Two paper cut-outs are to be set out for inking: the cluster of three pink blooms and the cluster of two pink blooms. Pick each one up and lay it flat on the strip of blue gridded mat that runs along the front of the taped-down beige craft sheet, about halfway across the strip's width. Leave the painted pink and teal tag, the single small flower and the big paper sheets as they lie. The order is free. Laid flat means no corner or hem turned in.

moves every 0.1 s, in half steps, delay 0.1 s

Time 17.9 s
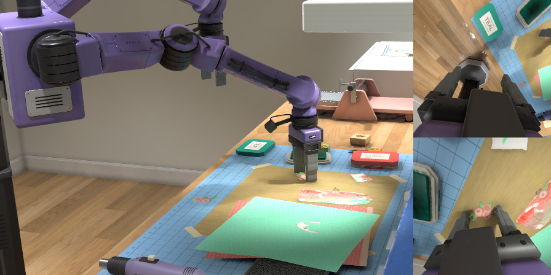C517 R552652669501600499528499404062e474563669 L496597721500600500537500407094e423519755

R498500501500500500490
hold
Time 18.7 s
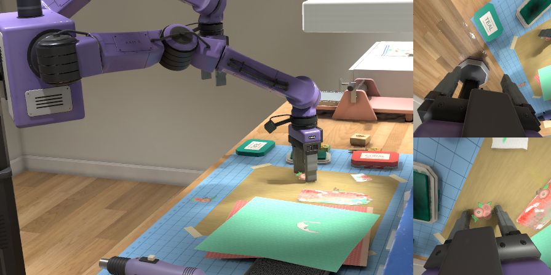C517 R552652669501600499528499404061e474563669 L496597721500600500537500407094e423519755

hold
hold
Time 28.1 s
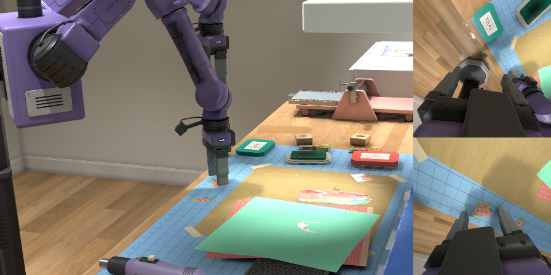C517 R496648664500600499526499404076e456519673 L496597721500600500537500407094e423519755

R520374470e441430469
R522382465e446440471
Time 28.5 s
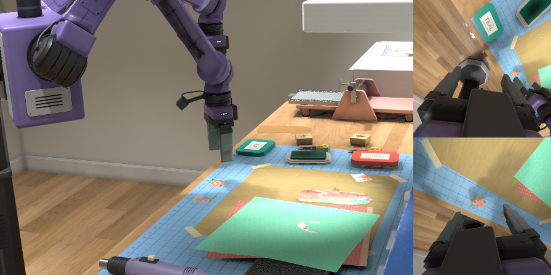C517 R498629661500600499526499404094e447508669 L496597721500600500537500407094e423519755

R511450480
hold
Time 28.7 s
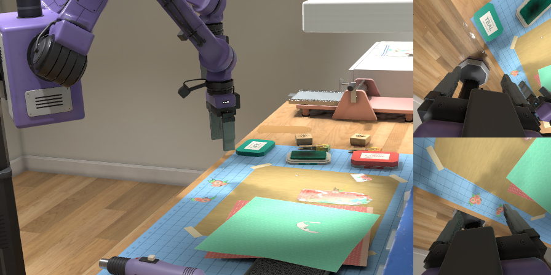C517 R500621657500600499526499404094e443505667 L496597721500600500537500407094e423519755

hold
hold
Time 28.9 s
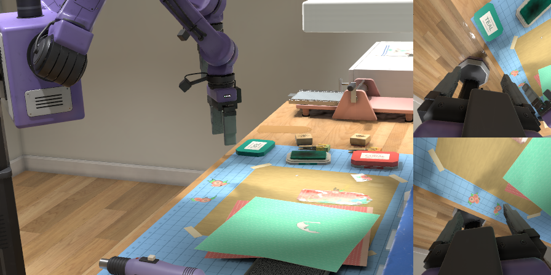C517 R500619657500600499526499404094e442504667 L496597721500600500537500407094e423519755

hold
hold
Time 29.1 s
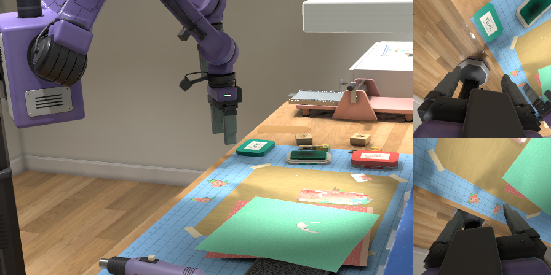C517 R500619657500600499526499404094e442504667 L496597721500600500537500407094e423519755

hold
hold
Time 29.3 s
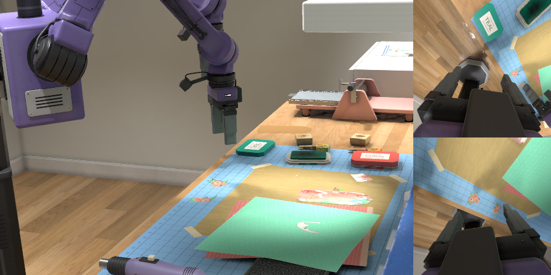C517 R500619657500600499526499404094e442504667 L496597721500600500537500407094e423519755

hold
hold
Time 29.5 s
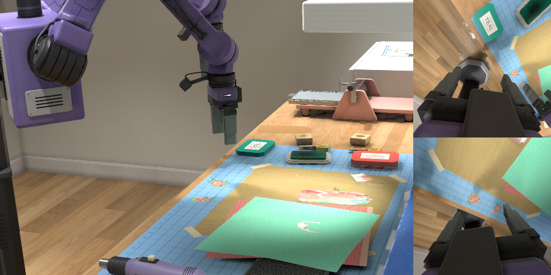C517 R500619657500600499526499404094e442504667 L496597721500600500537500407094e423519755

hold
hold
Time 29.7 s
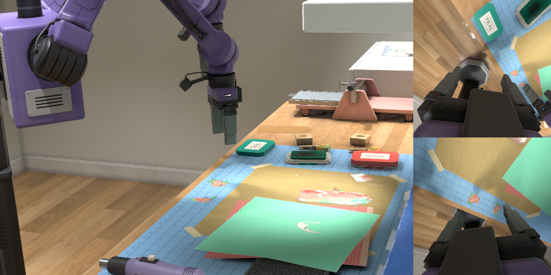C517 R500619657500600499526499404094e442504667 L496597721500600500537500407094e423519755

done
